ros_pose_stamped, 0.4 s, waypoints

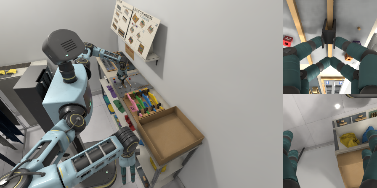R 290 -375 215, 0 0 -100, 0 100 0, 112, tips 19 -66 131, 19 66 131, -19 66 131, -19 -66 131. L 351 502 62, -7 25 -97, -96 -27 0, 14, tips 19 13 129, 19 -17 131, -19 -4 126, -19 5 127. Base. Camera 260 -618 874, 20 71 -67, 98 -20 7
right_pose: {position: {x: 0.2901, y: -0.3746, z: 0.2147}, orientation: {x: 0.001, y: -1.000, z: 0.000, w: 0.001}}
right_gripper: {position: 0.1117}
right_thumb: {thumb_x: 0.0186, thumb_y: -0.0658, thumb_z: 0.1312}
right_index: {index_x: 0.0186, index_y: 0.0657, index_z: 0.1312}
right_middle: {middle_x: -0.0186, middle_y: 0.0657, middle_z: 0.1312}
right_ring: {ring_x: -0.0186, ring_y: -0.0657, ring_z: 0.1312}
left_pose: {position: {x: 0.3515, y: 0.5017, z: 0.0616}, orientation: {x: -0.789, y: 0.600, z: 0.105, w: 0.080}}
left_gripper: {position: 0.0135}
left_thumb: {thumb_x: 0.0187, thumb_y: 0.0128, thumb_z: 0.1291}
left_index: {index_x: 0.0186, index_y: -0.0169, index_z: 0.1308}
left_middle: {middle_x: -0.0186, middle_y: -0.0037, middle_z: 0.1262}
left_ring: {ring_x: -0.0186, ring_y: 0.0054, ring_z: 0.1266}
base: {forward: 0.0000, left: 0.0000, turn_left: 0.000}

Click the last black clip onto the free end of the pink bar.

right_pose: {position: {x: 0.2901, y: -0.3747, z: 0.2146}, orientation: {x: 0.001, y: -1.000, z: 0.000, w: 0.001}}
left_pose: {position: {x: 0.3509, y: 0.5017, z: 0.0793}, orientation: {x: -0.789, y: 0.600, z: 0.105, w: 0.080}}
left_gripper: {position: 0.0000}
left_thumb: {thumb_x: 0.0188, thumb_y: -0.0211, thumb_z: 0.1062}
left_index: {index_x: 0.0186, index_y: 0.0341, index_z: 0.0838}
left_middle: {middle_x: -0.0186, middle_y: 0.0333, middle_z: 0.0903}
left_ring: {ring_x: -0.0186, ring_y: -0.0325, ring_z: 0.0906}
base: {forward: -0.0001, left: 0.0002, turn_left: 0.000}
